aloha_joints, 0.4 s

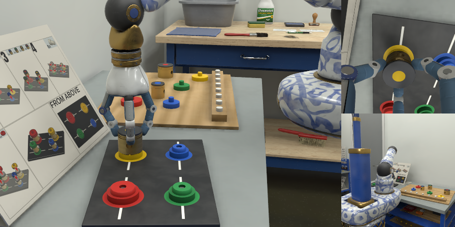R joints -25 59 22 61 -21 64 -122, 551 349 65, 0 -1 -100, -98 20 0, 46, tips 0 -30 146, 27 17 146, -26 16 146. Torso joints 579. Base. Camera 314 1125 399, 18 -92 -34, -98 -19 0
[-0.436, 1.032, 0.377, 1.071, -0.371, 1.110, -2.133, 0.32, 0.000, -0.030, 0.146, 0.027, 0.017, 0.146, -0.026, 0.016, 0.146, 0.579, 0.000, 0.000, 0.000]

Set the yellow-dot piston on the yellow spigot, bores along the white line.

[-0.436, 1.032, 0.377, 1.071, -0.372, 1.108, -2.133, 0.36, 0.000, -0.033, 0.146, 0.028, 0.018, 0.147, -0.028, 0.017, 0.146, 0.579, 0.000, 0.000, 0.000]
